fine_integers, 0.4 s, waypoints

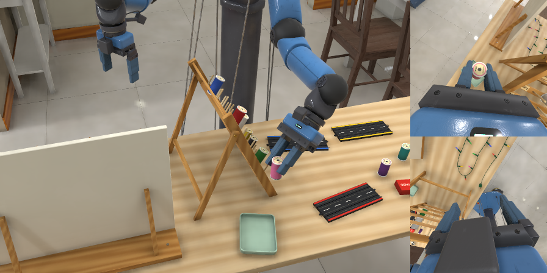R 611 48 346, 0 0 -100, 0 -100 0, 94. L 603 553 256, 68 -21 -71, -29 -96 0, 29. Base. Camera 1315 854 985, -62 -45 -65, -58 81 0
61059,4770,34632,-31415,9,-8,9400,60301,55340,25567,27695,-4164,11510,2899,0,0,0

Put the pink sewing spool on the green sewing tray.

61104,4723,34603,-31418,7,-3,9400,60262,55283,25553,27696,-4136,11488,1927,-1159,4452,-773
